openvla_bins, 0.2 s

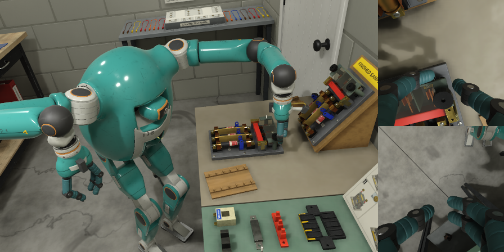R -273 177 829, 10 80 59, 63 -51 59, 17, tips 0 -17 145, 12 16 146, -12 16 147. L 322 35 1082, 14 80 58, -31 59 -75, 40, tips 0 24 146, 12 -17 147, -12 -50 147. Base. Camera 772, -11 -80 -59

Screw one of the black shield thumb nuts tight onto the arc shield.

128 128 128 128 128 128 33 128 128 128 128 128 128 128 128 128 127 128 128 136 181 168 77 128 128 128 128 131 128 128 125 128 127 128 128
